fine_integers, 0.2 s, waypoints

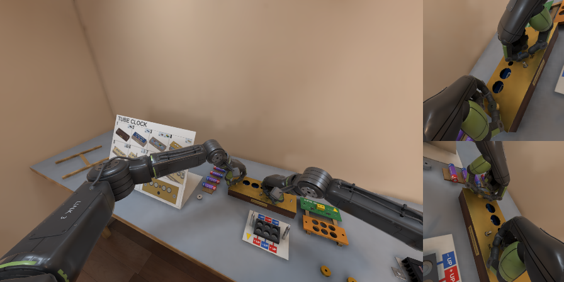R 537 -115 830, 3 3 -100, 85 52 4, 0, tips 18 40 101, 20 55 102, 6 44 72, -10 41 64, -22 40 58. L 583 18 836, 0 0 -100, -70 71 0, 6, tips 20 -32 106, 19 -60 108, 7 -45 63, -10 -43 56, -22 -42 51. Base. Camera 106 20 1326, 84 18 -52, 21 -98 0
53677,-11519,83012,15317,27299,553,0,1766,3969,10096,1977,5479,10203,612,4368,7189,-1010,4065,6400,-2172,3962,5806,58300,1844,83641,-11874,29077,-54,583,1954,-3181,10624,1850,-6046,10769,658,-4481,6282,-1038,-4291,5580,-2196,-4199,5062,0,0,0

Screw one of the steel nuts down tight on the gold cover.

53099,-11846,80552,15390,27457,58,216,1755,3519,10598,1860,5937,10789,605,4376,7139,-990,4067,6377,-2128,3964,5768,58397,1769,83586,-10702,29518,31,0,1882,-4910,9665,2192,-4213,9628,659,-4484,6303,-1060,-4262,5574,-2140,-4150,5099,-2,-2,0
